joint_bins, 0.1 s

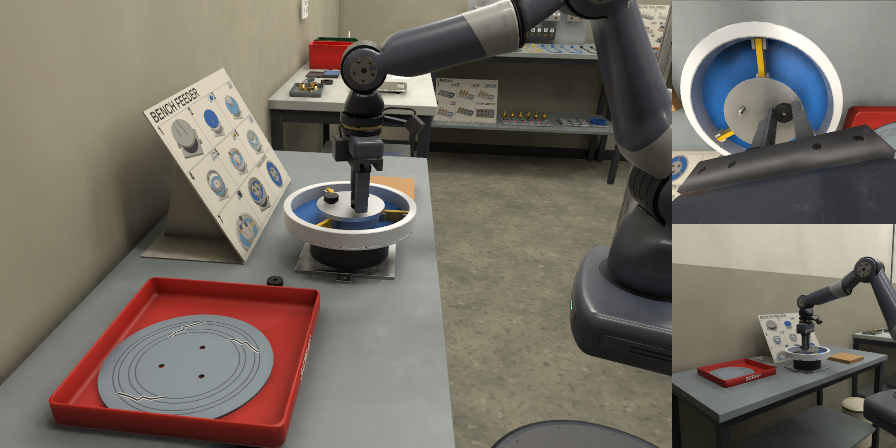R joints -22 38 68 0 74 168, 538 197 117, 0 0 -100, -57 82 0, 24. Torso joints 455. Camera 216 1001 479, 37 -83 -42, -91 -42 1

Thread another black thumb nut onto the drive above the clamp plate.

128 128 128 128 128 106 0 128
